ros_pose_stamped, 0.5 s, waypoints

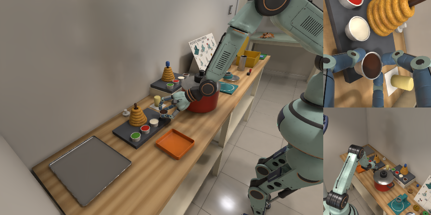R 572 348 74, 73 36 -58, 65 -64 41, 33, tips 0 -29 146, 14 8 142, -24 17 147. Base. Camera 143 879 545, 53 -64 -55, -79 -61 -5
pose: {position: {x: 0.5715, y: 0.3479, z: 0.0739}, orientation: {x: 0.782, y: 0.424, z: 0.457, w: 0.017}}
gripper: {position: 0.0333}
thumb: {thumb_x: 0.0000, thumb_y: -0.0285, thumb_z: 0.1460}
index: {index_x: 0.0138, index_y: 0.0080, index_z: 0.1419}
middle: {middle_x: -0.0244, middle_y: 0.0165, middle_z: 0.1467}
base: {forward: 0.0000, left: 0.0000, turn_left: 0.000}

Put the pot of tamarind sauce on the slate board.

pose: {position: {x: 0.5801, y: 0.3501, z: 0.0672}, orientation: {x: 0.780, y: 0.425, z: 0.459, w: 0.014}}
gripper: {position: 0.0178}
thumb: {thumb_x: 0.0000, thumb_y: -0.0179, thumb_z: 0.1423}
index: {index_x: 0.0137, index_y: 0.0079, index_z: 0.1411}
middle: {middle_x: -0.0143, middle_y: 0.0010, middle_z: 0.1410}
base: {forward: -0.0006, left: 0.0001, turn_left: 0.000}
